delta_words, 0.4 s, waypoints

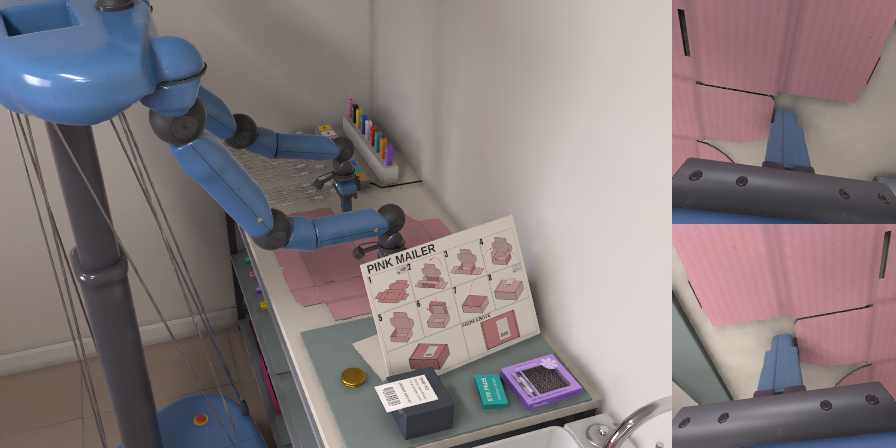R 126 1225 1583, 5 100 2, -29 0 96, 0. L 7 1225 1969, 5 100 1, -29 0 96, 0. Base. Camera 1238, -1 54 84, 100 2 0

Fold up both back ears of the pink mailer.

R left 2 down 3 away 8 tipaway 0 open 1 L right 2 down 3 near 7 tipaway 0 B500500500
